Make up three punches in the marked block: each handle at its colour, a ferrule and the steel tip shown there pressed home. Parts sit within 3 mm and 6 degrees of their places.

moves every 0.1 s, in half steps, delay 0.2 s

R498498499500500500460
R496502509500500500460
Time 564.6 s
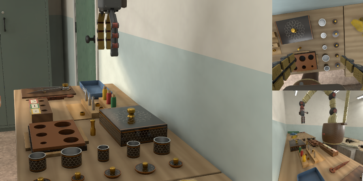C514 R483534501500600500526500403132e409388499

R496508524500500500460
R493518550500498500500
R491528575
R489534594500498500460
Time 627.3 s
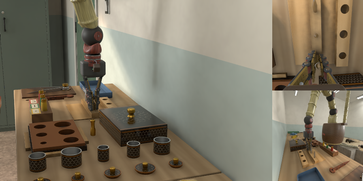C514 R459599588500600499594501534010e426433559

R494446499
R485428504
R460424517
R431434533500500500500
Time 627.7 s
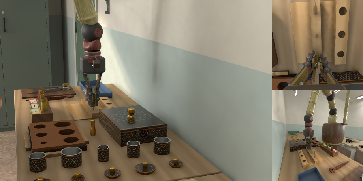C514 R459594588500600499594500533009e424428558

R406454544
R397468548
R396476548
R397478548
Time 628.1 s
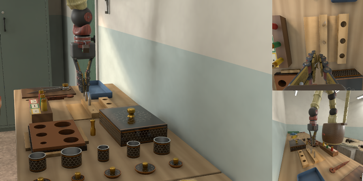C514 R447581594501600500594499533008e413417559

R395480543
R392482535
R389486518
R394492501
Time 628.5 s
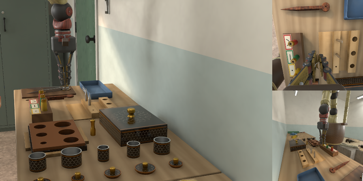C514 R426577604501600499594499533008e399413565

R417498489
R446500485
R474500489501500503500
hold
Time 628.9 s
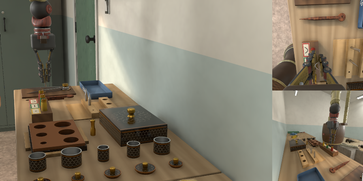C514 R406575606501600499594499534008e387409567

hold
R501504498500494500500
R499510497500490500500
R499512497500492500500
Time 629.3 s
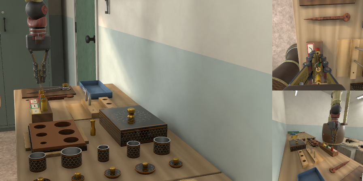C514 R403576605500600500594500534008e386409567

R499510497
R499508497
R499508497
R499514497
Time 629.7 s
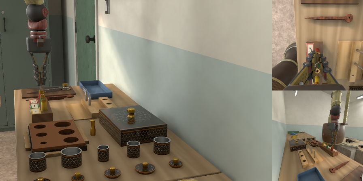C514 R403578605500600500592501538008e387411568

R499522497
R497528497
R498528495
R497526492
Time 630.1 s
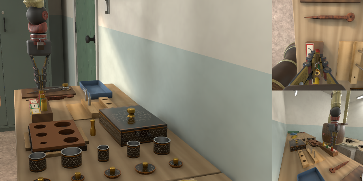C514 R403582605500600500592501538008e388414570

R497522492
R498512495
R499500497
R499494497
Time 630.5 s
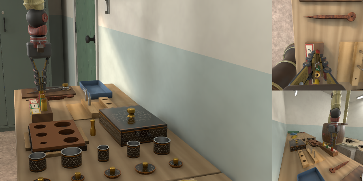C514 R403583605500600500593500538008e388415571

R497490497
R498488495
R498490495
hold
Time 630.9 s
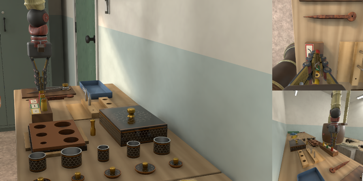C514 R403583605499600499593501538008e388415571

hold
hold
R498496499500492500500
R499496497500484500500
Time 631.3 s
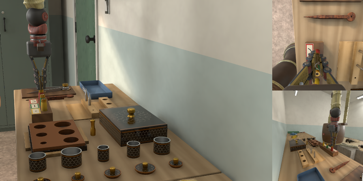C514 R403582605500600500593500538008e388414570

hold
hold
hold
R499500497500500500540
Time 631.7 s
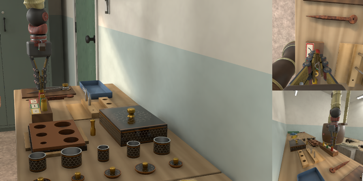C514 R403582605500600499590501544008e388414570

R499502497500498500540
R497502497500500500540
R499498497500500500540
R499496497500500500540
R499492497500500500538
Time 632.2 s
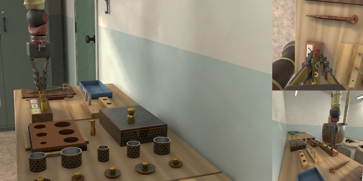C514 R403583605499600499589501545015e388415571

R497478497
R498458499503502499500
R506434501503504499500
R516422503500506500500
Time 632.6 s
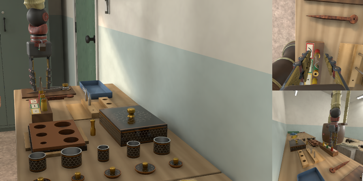C514 R403582605499600499589501545048e388414570

R546438514500506500500
R574470526500506500500
R595506533498506499500
R602526537498506499500
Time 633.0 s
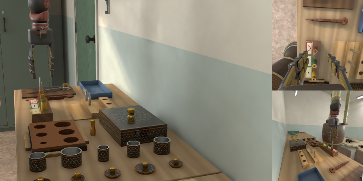C514 R407569606500600501591500542060e387405563

R599538533500506500500
R597540532501506498500
R593542528501506498500
R586540527
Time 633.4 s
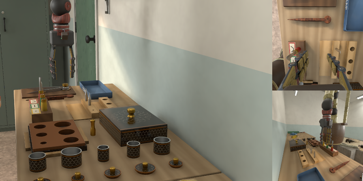C514 R427573614499600500593501538060e399413567

R566530523502504496500
R544520515502504496500
R521506507
R504500500
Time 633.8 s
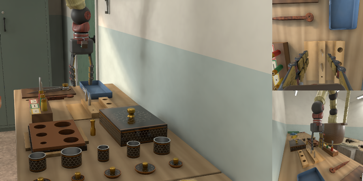C514 R445582620499600499594501535060e409425571

hold
hold
hold
R499518497500500500460
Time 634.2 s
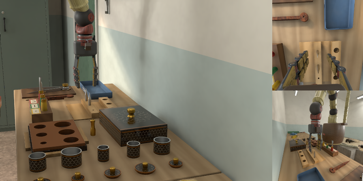C514 R447583621500600500594500533060e411427572

R499542497500500500460
R500564496500500500460
R501564498
R499550497
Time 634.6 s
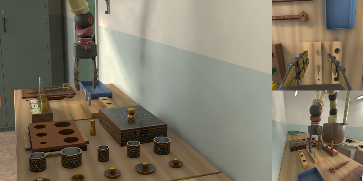C514 R447587621500600500594500533060e412430573

R497526497503500499460
R497508497503500499460
R498500495500500500460
R499496497500500500467
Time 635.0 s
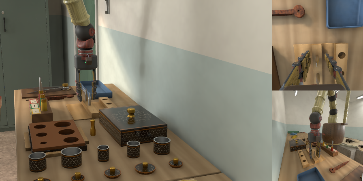C514 R448598621500600500594500534042e414438576

hold
hold
hold
R499484497
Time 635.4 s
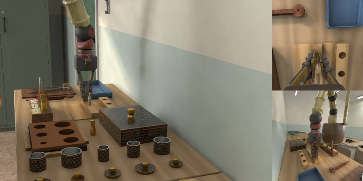C514 R448599621500600500594500533010e414439576

R497468497
R494442493
R485424485
R466420463
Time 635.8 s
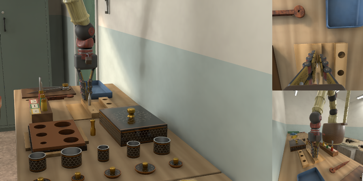C514 R448596621500600500594500533009e414437575

R444432440
R428450422
R421462417
R417474415
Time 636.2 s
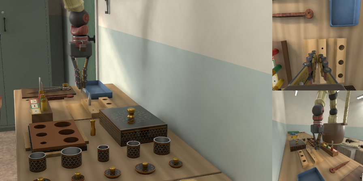C514 R443584616500600501594499533008e408422569

R413478420
R407484428
R409488440
R423496457
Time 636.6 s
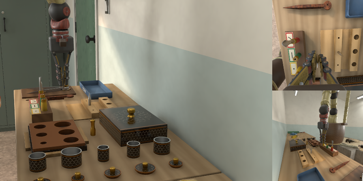C514 R425576598501600501594499533008e399411561

R446498474
R473500488
hold
hold
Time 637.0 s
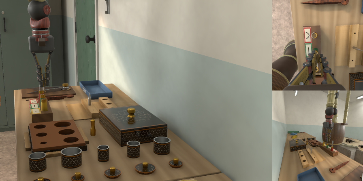C514 R410575589501600500594499533008e392406559

hold
hold
R496496498
hold
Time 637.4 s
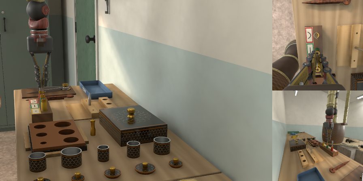C514 R409576588500600500594500533008e391406559

R496498498
hold
hold
hold
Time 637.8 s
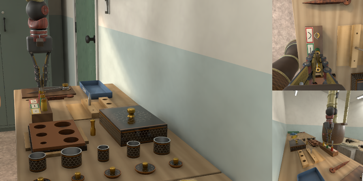C514 R409576588500600500594500533008e391406559

R499502497
R500510496
R500512496
R499510497
R498508499
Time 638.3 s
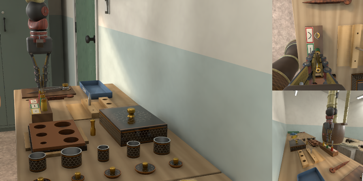C514 R409577588500600500594500533008e392407559

R499508497
R499514497
R499522497
R497528497
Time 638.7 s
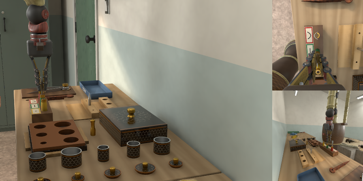C514 R409579588500600500594500533008e393409561

R496528494
R494526493
R494522493
R495512496
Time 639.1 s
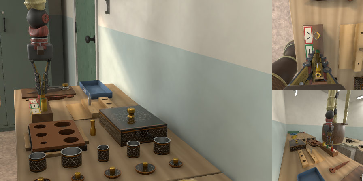C514 R409583588500600500594500533008e394412563

R497502497
R499494497
R499490497
R497490497
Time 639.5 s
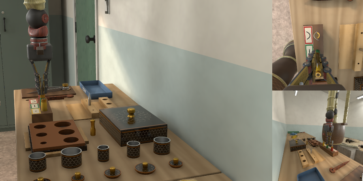C514 R409583588500600500594499533008e394413563

hold
hold
hold
hold
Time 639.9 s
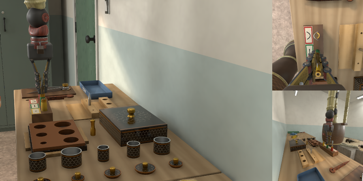C514 R409582588500600500594500533008e393412562

hold
hold
R502496496
hold
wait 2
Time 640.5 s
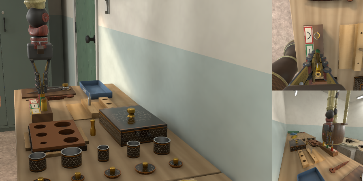C514 R409582588500600500594500533008e394412562

R499500497500500500540
R499502497500500500540
R499502497500500500540
R499498497501500498540
R499496497501500498540
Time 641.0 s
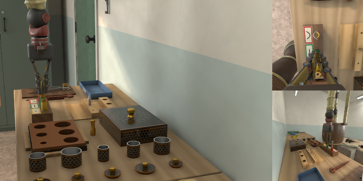C514 R409583588500600500594500533008e394412562

R496492498500500500540
R497478497500500500540
R499458497500500500534
R506434501
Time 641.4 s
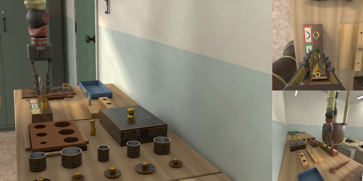C514 R409583588500600500594500533026e394412562

R518420504
R546438514
R575470524
R595508533
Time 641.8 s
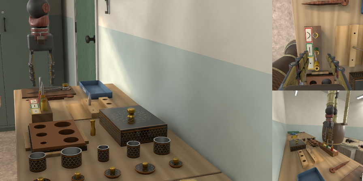C514 R410571589500600500594499533060e391403556

R602528537
R601540534
R597540532
R590542529
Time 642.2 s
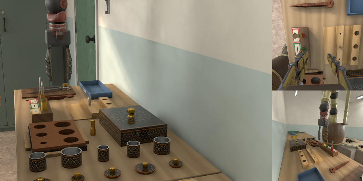C514 R428571595499600500594501533060e400407557

R586540527
R567532521501500498500
R546520514
R521508507
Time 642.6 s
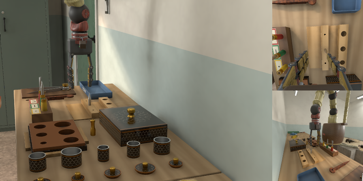C514 R447580602499600500594501533060e412419562

hold
hold
hold
hold
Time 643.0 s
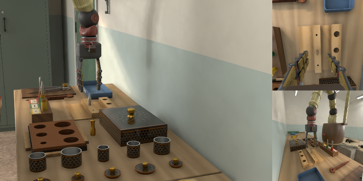C514 R454583604499600500594501533060e416423563

R501518498500500500460
R501542498500500500460
R499564497500500500460
R498564499
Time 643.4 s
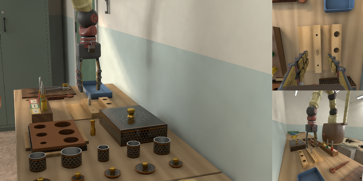C514 R454584604500600500594500533060e416424563

R499550497
R497528497501500498460
R497508497501500498460
R497498497502500501460
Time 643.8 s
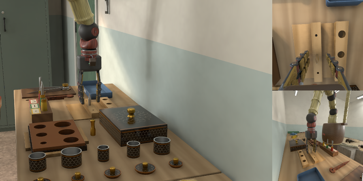C514 R454597604500600499594501533051e419434567

R499496497502500501466
hold
hold
R499494497
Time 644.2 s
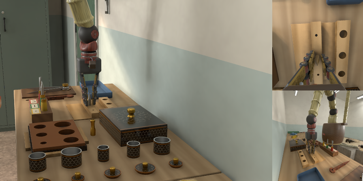C514 R453599604500600500594500533016e420436567

R499482497
R497466497
R494442493
R487426485
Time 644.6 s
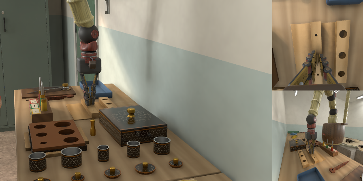C514 R454598604500600500594500533009e420435567

R466422463
R444432440
R426450421
R421462417
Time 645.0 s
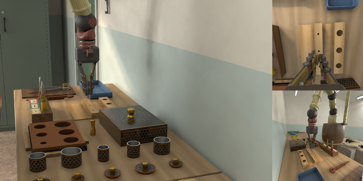C514 R452587603500600501594500533008e415423562

R415474416
R414478422
R408484431
R409490440
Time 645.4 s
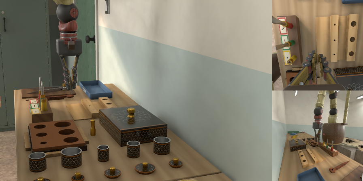C514 R435577585500600501594499533008e407411554

R423496457
R446498474
R474500489
R491498496
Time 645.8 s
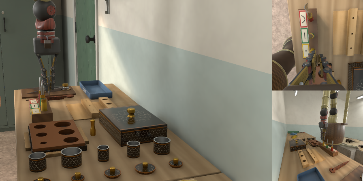C514 R419575574500600501594499533008e398405550

hold
R499496497
hold
hold
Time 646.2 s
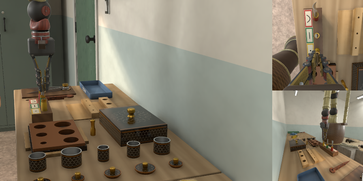C514 R415575572500600500594500533008e397405550

R500504496e512506516
R498512495
R500514496
R497512497501500498500
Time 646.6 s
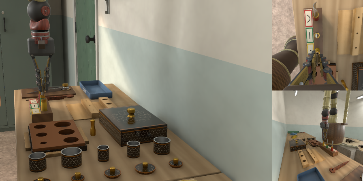C514 R414576572500600500594500533008e398405550

R499506497
R497508497
R499514497
R499522497
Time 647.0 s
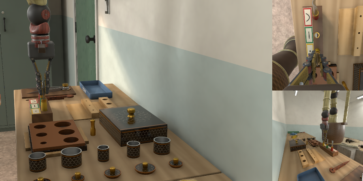C514 R414579572500600500594500533008e399407553

R497528497
R496528494
R496526494
hold
